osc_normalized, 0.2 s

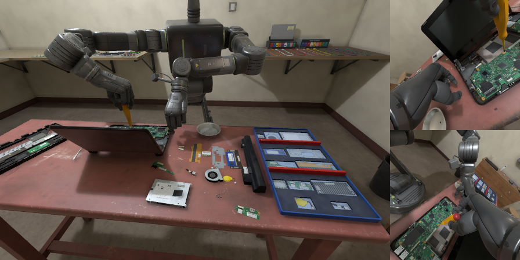R 497 -324 140, -10 3 -99, -3 100 4, 7, tips 15 30 124, 15 61 126, 7 45 63, -10 43 56, -22 41 51. L 521 -161 43, 0 0 -100, -94 34 0, 9, tips 15 -30 125, 15 -64 126, 6 -43 75, -10 -40 66, -21 -39 60. Base. Camera 1098 -164 399, -83 12 -54, 16 99 -2

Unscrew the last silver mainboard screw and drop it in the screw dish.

[-0.003, 0.013, -0.005, -0.006, 0.003, 0.636, 1.00, 0.000, 0.000, 0.000, 0.000, 0.000, 0.000, 0.000, 0.000, 0.000, 0.000, 0.000, 0.000, 0.000, 0.000, 0.000, 0.000, 0.000, 0.000, 0.000, 0.000, 0.000, 0.81, 0.000, 0.000, 0.000, 0.000, 0.000, 0.000, 0.000, 0.000, 0.000, 0.000, 0.000, 0.000, 0.000, 0.000, 0.000, 0.000, 0.000, 0.000]
